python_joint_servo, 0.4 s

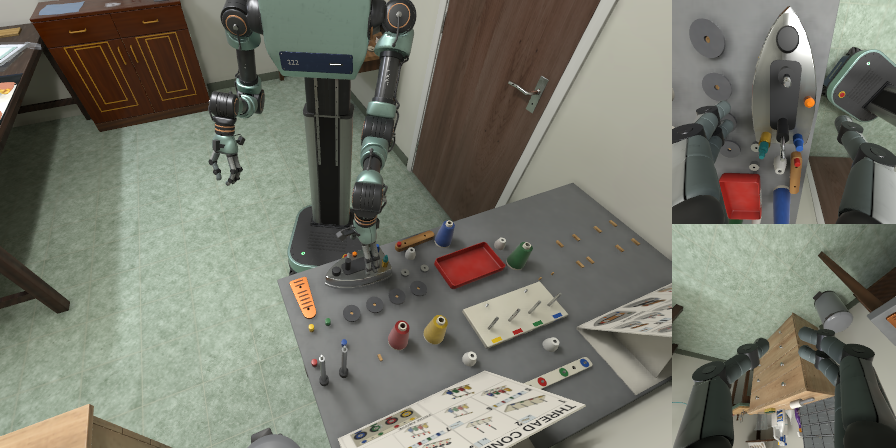R joints -15 8 138 0 -100 -64, 390 -278 188, 39 -11 -91, 36 93 5, 32, tips 0 -25 145, 12 24 147, -12 24 147. L joints 33 -5 68 -4 -101 31, 584 196 116, -1 0 -100, -88 -48 1, 116, tips 0 67 146, 12 -66 147, -12 -66 147. Torso joints 824. Base. Camera 1185 195 942, -64 -8 -76, -12 99 0
right.servo_j([-0.266, 0.145, 2.410, 0.007, -1.742, -1.118])
right.gripper.move(0.032)
right.move_thumb(0.000, -0.025, 0.145)
right.move_index(0.012, 0.024, 0.147)
right.move_middle(-0.012, 0.024, 0.147)
left.servo_j([0.572, -0.088, 1.189, -0.073, -1.766, 0.533])
left.gripper.move(0.116)
left.move_thumb(0.000, 0.067, 0.146)
left.move_index(0.012, -0.066, 0.147)
left.move_middle(-0.012, -0.066, 0.147)
torso.move(0.824)
base.move(0.000, 0.000, 0.000)

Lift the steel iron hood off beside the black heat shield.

right.move_thumb(0.000, -0.026, 0.145)
left.servo_j([0.564, -0.084, 1.105, -0.069, -1.673, 0.537])
left.gripper.move(0.120)
left.move_thumb(0.000, 0.069, 0.145)
left.move_index(0.012, -0.068, 0.147)
left.move_middle(-0.012, -0.068, 0.146)
